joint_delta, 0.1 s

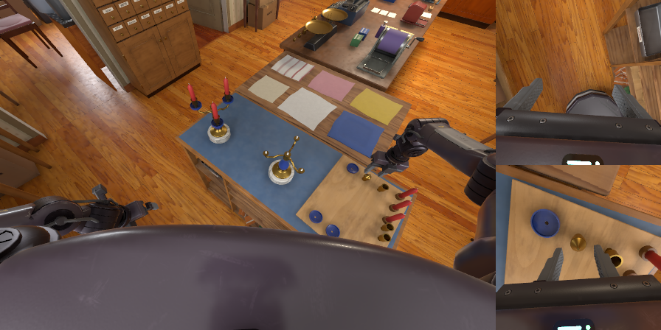R joints 68 48 -103 39 -59 12 -80, 512 -518 841, 0 0 -100, -23 -97 0, 48. L joints 49 108 -105 137 -25 -40 -48, 233 393 923, 25 18 -95, 57 -82 -1, 110. Torso joints 847. Base. Camera 120 5 1540, 48 4 -88, 8 -100 0

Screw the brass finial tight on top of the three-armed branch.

R499497499495501502499500 L500500500500499500500500 B500500500
